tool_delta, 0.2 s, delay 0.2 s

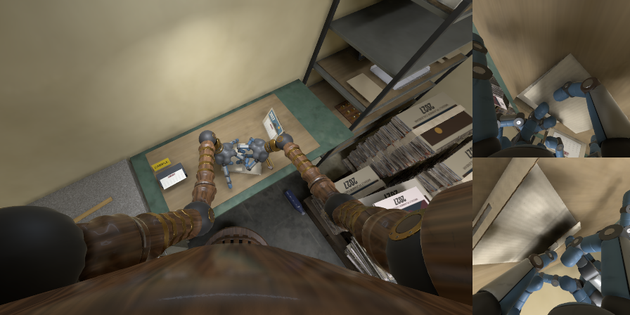R 39 1041 512, -69 72 9, -72 -69 9, 10, tips 0 4 176, 34 0 132, 0 34 132, -34 0 132. L -7 1063 475, 46 89 -6, -88 46 12, 19, tips 0 19 162, 146 0 157, 0 -20 163, -147 0 157. Camera 1100, 0 90 43, 100 0 0

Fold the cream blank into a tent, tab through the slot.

R501499496500500500506t500493503i500500500m500500500r500500500 L502503506501500500514t500514510i500501500m500500500r500500500
